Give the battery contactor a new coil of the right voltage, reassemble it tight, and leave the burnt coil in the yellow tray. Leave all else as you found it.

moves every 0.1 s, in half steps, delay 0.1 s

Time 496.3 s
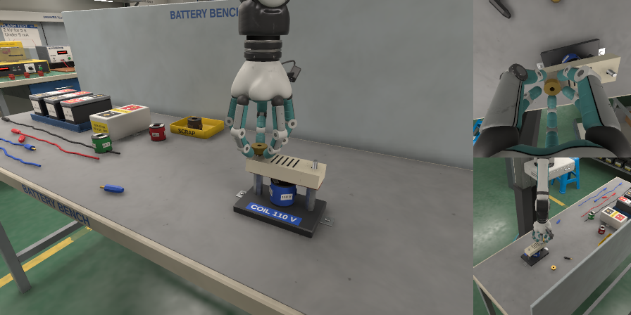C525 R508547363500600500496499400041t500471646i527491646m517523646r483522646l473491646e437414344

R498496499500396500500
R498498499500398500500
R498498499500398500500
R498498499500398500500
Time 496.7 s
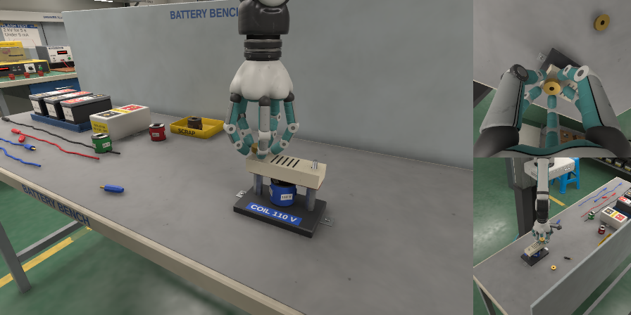C525 R508547363500600499568499427041t500472647i527491647m517523646r483523646l473492646e437414344

R498498499500398500500
R498498499500396500500
R498498499500396500500
R498498499500398500500
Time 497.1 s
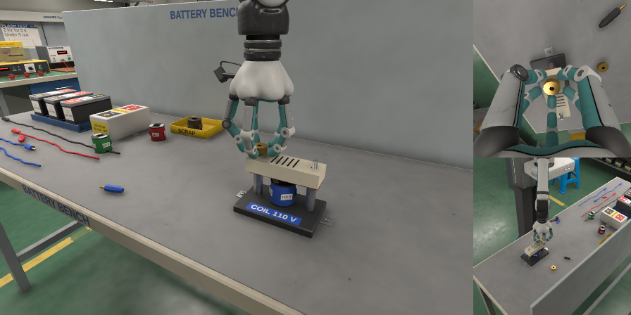C525 R508547363500600500600500497040t500472647i527491647m517523646r483523646l473492646e437414344

R498496499500398500500
R498496499500398500500
R496498498500398500500
R496498498500396500500
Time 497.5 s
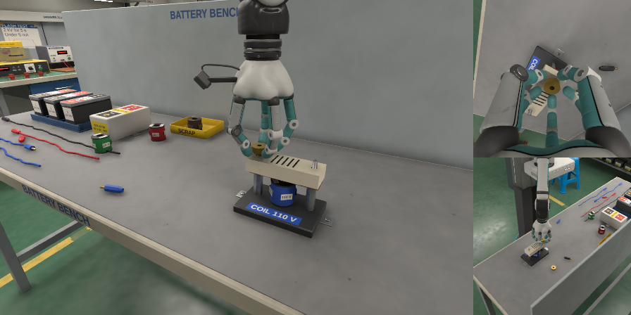C525 R508547363501600500573500568040t500472647i527491647m517523646r483523646l473492646e437414344

R498498499500396500500
R500498500500398500500
R498498499500398500500
R498498499500398500500
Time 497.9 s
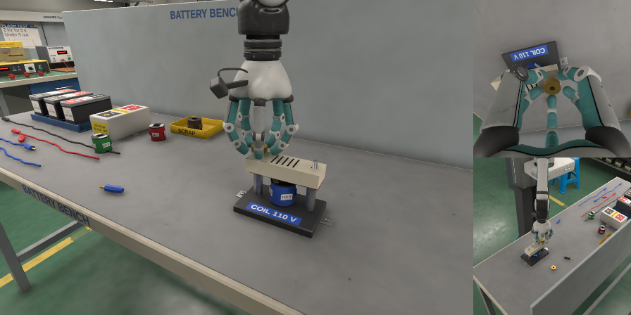C525 R508547363500600500503500600041t500472647i527491647m517523646r483523646l473492646e437414344

R498498499500398500500
R496498498500396500500
R496498498500396500500
R498496499501398498500
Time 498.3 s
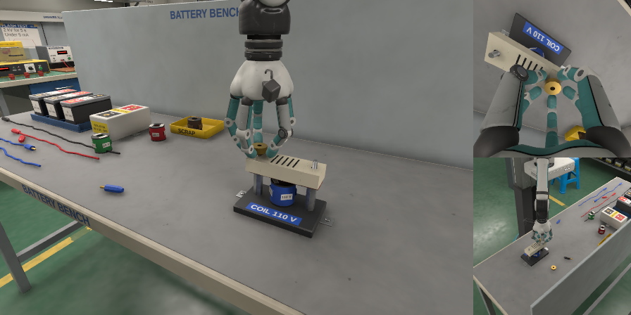C525 R508547363500600500431500572041t500472647i527491647m517523646r483523646l473492646e437414343

R498496499501398498500
R498498499500404500500
R498498499500440500500
hold
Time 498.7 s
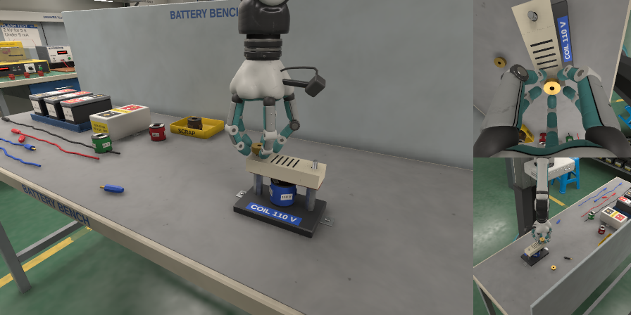C525 R508547363500600500400500505041t500472647i527491647m517523646r483523646l473492646e437414343

hold
hold
R498498499500502500500t500504500i496502500m498498500r502498500l503501500
Rt500507500i495502500m496495500r504495500l506502500
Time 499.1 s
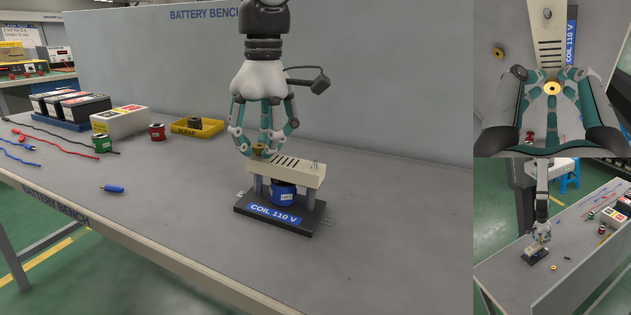C525 R508547363500600500400500496040t500472647i527491647m517523646r483523646l473492646e437414343

R497498501500504500500t500505500i495502500m494492500r506492500l509503500
R497498501500508500500t500505500i494502500m497496500r503496500l505501500
R498498499500522500500t500505500i494502500m497496500r503496500l505501500
R498498499500542500500t500504498i494502497m497496497r503496497l504501497
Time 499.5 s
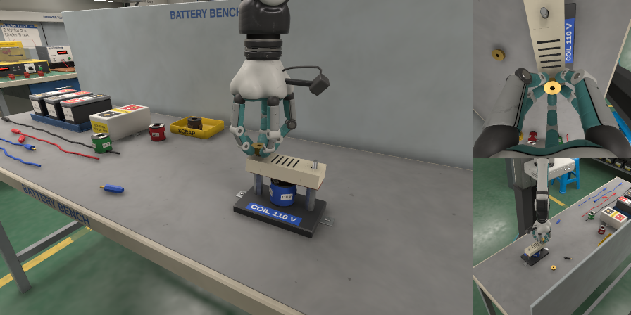C525 R508547363500600500400500502027t500478647i521493647m513517647r487518647l480494647e437414344

R496500498500568500500t500508495i488504492m491489492r508488492l512504493
R498500499500588500500t500512492i483507488m488484488r511483488l517506489
R498498499500598500500t500513493i483507489m488485489l517506490
R498496499500600500500t500513493i483508489r511483489l517505490
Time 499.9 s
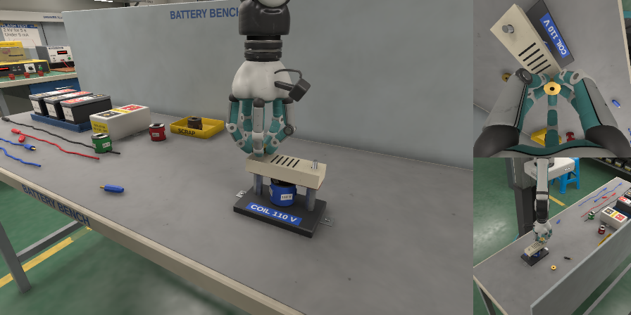C525 R508547363500600501416499554023t500480645i518493646m512515646r489517646l482494645e437414343

R498496499498600499500
R498496499498600499500
R498496499500602500500
R498496499500602500500
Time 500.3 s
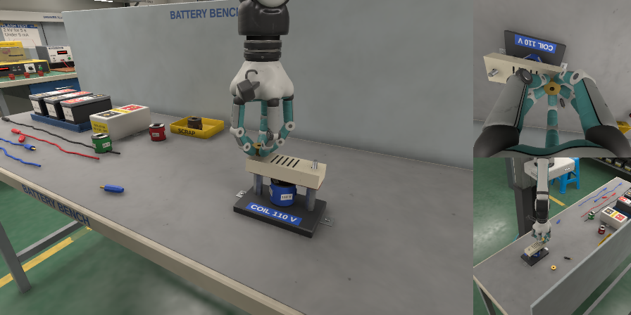C525 R508547363500600500477500597023t500480645i518493645m512515645r489517646l482494645e437414344

R498496499500600500500
R498496499500600500500
R498496499500600500500i484509490r510482488
R498496499500600500500
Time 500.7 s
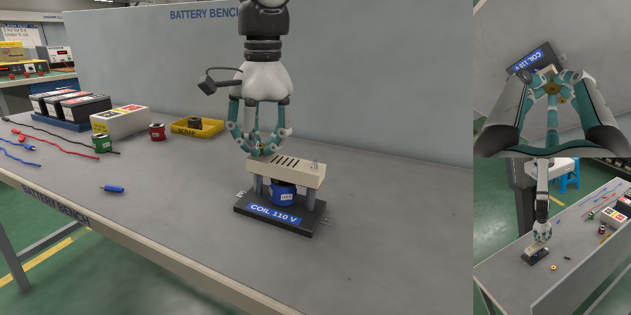C525 R508547363500600500551500586023t500480645i518493646m512515646r489517646l482494645e437414344

R498496499500602500500
R498496499500602500500
R498496499500600500500
R498496499500600500500
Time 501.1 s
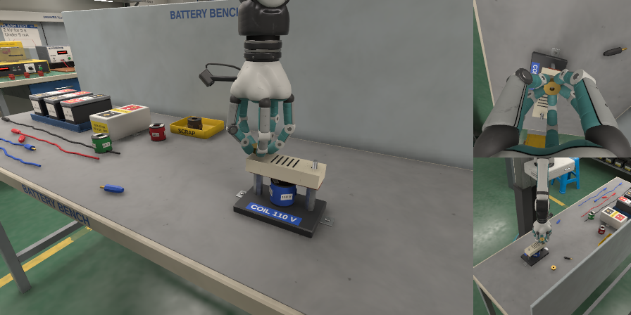C525 R508548363500600500597500526023t500480646i518493646m511515645r488516646l482494645e437414344

R498496499500602500500
R498496499500604500500
R498496499500604500500
R498496499500604500500
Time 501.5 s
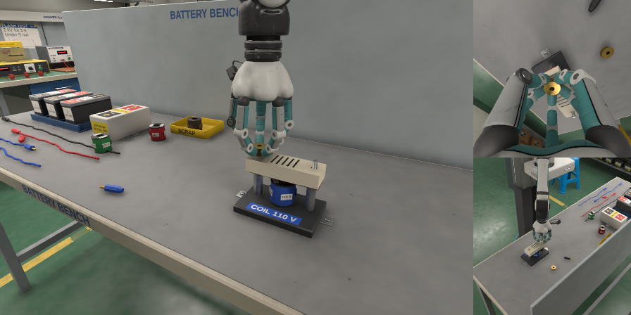C525 R508548363500600500587500450023t500480646i518493646m511515645r488516646l482494645e437414344

R498496499500606500500i484510490m488486490l517506490
R498496499500606500500
R498496499500606500500
R498496499500606500500
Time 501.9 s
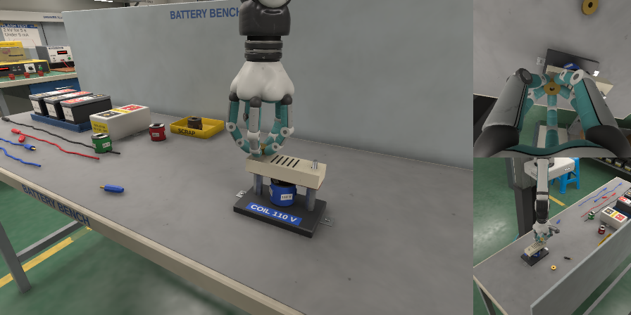C525 R508548363499600500524500403023t500480645i518494645m511516645r488516646l482494645e437414344

R498496499498606499500
R498496499498606499500
R498496499501606498500
R498496499501606498500
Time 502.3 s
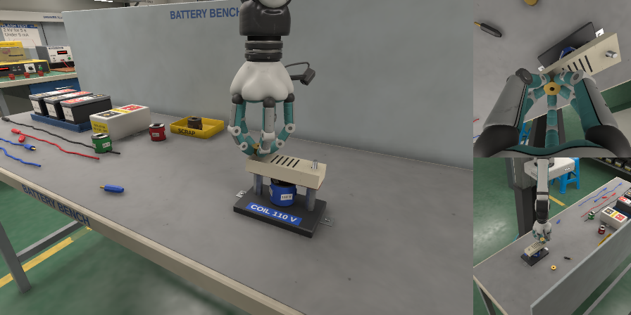C525 R508548363499600500446499416023t500480645i518494645m511516646r488516646l482494645e437415344

R498496499500592500500
R498496499500552500500
hold
hold
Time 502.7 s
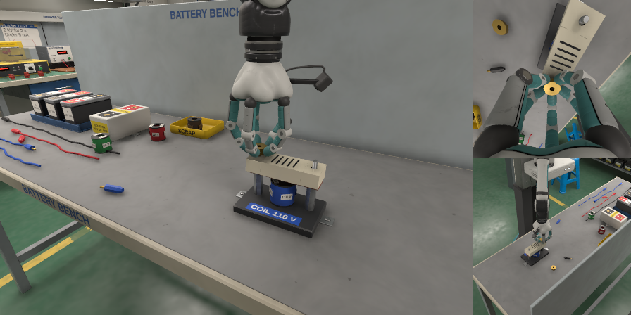C525 R508548363499600500411500455023t500480645i518494645m511516646r488516646l482494645e437414344

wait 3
R498494499
Ri485509490m490485490l517507490
hold
hold
Rt500508496i490506494m493490494r507488493l511505494
R498494499500498500500t500502499i498502499m498498499r502497499l503501499
R498494499500496500500t500499500i501500500m500501500r500501500l499500500
R498496499500490500500
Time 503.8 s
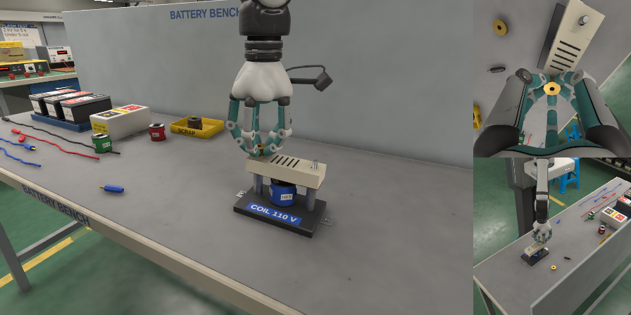C525 R508548363499600500411500454025t500480646i519494646m511517646r487517646l481494646e437414344

R498496499500462500500t500499499m500500499r500500499l500500499
R496498498500434500500i501500499m501500499r500500499l500500499
R496498498501414498500t500496500i503499500m503502500r498502500l497499500
R498498499501402498500t500494501i506498501m505504500r497504500l494499500
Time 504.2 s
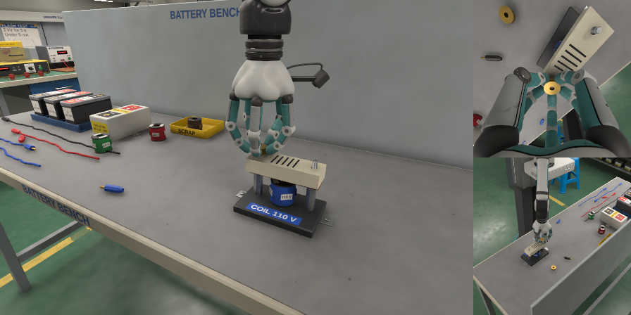C525 R508547363499600500428499431028t500478645i520494646m512519646r487518646l479493646e437414344

R498498499500398500500i506498501r497504500l493499500
R497498501500398500500i504498501l496499501
R496498500500398500500r499502501
R496498498500396500500t500499500i501499500
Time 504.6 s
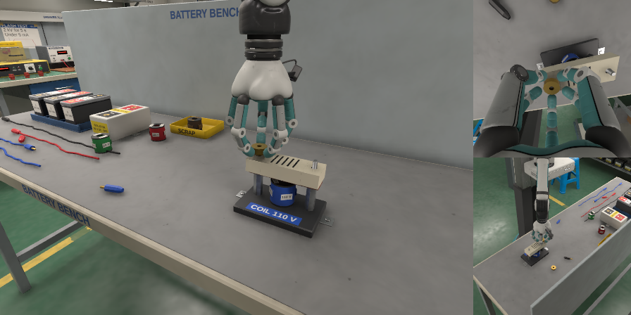C525 R508547363500600500495500400039t500472646i526492646m516522646r484522646l473492646e437414344

R498498499500396500500
R498498499500398500500m500500501
R498498499500398500500
R498498499500398500500
